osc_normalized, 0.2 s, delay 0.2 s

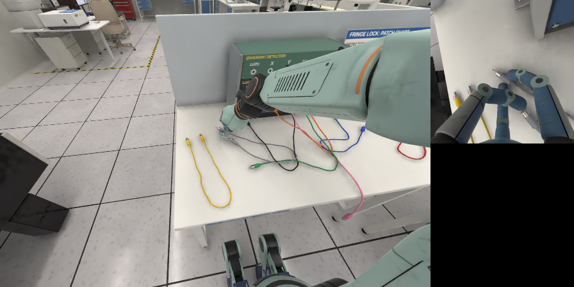R 517 105 882, 47 29 -83, -57 -63 -54, 27, tips 0 29 108, 14 9 147, -15 10 147. Base. Head -9 49. Camera 97 198 1276, 65 -10 -75, -15 -99 0

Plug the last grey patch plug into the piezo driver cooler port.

[-0.006, 0.001, 0.009, 0.008, -0.004, -0.001, 0.60, 0.000, 0.000, 0.000, 0.002, -0.002, 0.010, 0.063, -0.003, 0.004, 0.000, 0.000, 0.000, 0.000, 0.000]
